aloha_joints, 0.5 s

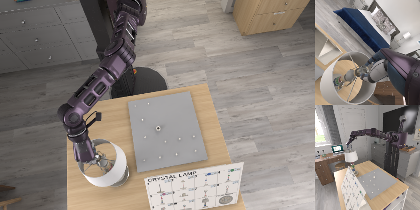R joints 151 62 59 52 -94 -65 -61, 51 -771 418, 0 1 -100, 37 -93 -1, 14, tips 12 20 105, 13 58 106, 5 36 60, -8 34 54, -18 33 49. Torso joints 724. Base. Camera 324 -924 1248, -8 42 -91, 99 12 -3
[2.632, 1.089, 1.036, 0.910, -1.635, -1.130, -1.062, 0.18, 0.012, 0.020, 0.105, 0.013, 0.058, 0.106, 0.005, 0.036, 0.060, -0.008, 0.034, 0.054, -0.018, 0.033, 0.049, 0.724, 0.000, 0.000, 0.000]

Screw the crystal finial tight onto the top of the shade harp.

[2.556, 1.074, 1.058, 0.961, -1.594, -1.119, -1.030, 0.00, 0.014, 0.038, 0.099, 0.015, 0.040, 0.100, 0.005, 0.036, 0.060, -0.008, 0.034, 0.052, -0.017, 0.033, 0.048, 0.724, 0.000, 0.000, 0.000]
